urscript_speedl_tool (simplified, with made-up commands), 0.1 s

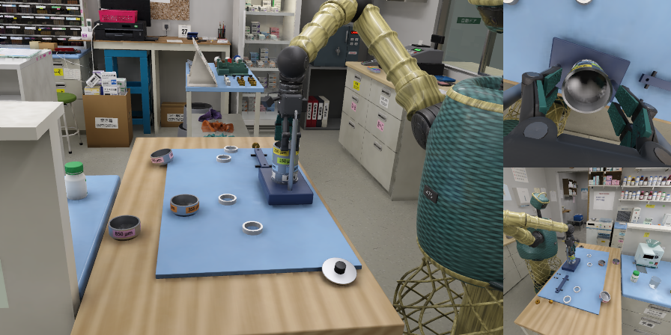R 118 409 1235, -1 100 0, -13 0 99, 85. Base. Camera 581, 2 37 93, 100 -4 0

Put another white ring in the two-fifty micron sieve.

speedl(in_tool([0.122, 0.001, -0.038, 0.00, 0.00, 0.00]), a=5)
rq_move(62)
set_base([0.000, 0.000, 0.00])
